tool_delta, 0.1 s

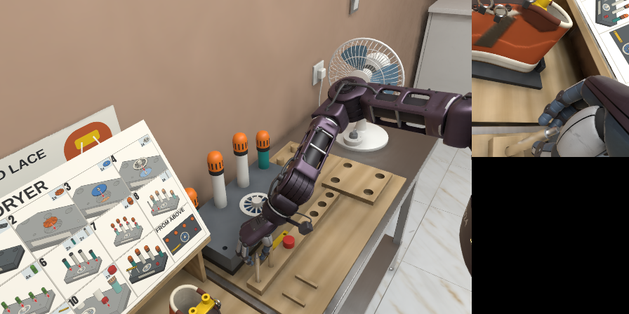R -5 678 561, -1 100 -1, -97 -1 -25, 16, tips 13 26 104, 20 54 105, 5 55 105, -8 34 55, -17 33 50. Base. Camera 794, -4 57 82, 100 8 0

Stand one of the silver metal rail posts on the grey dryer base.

R500500500500500500493t500503500i500496501m500496500l500500500 B500500500
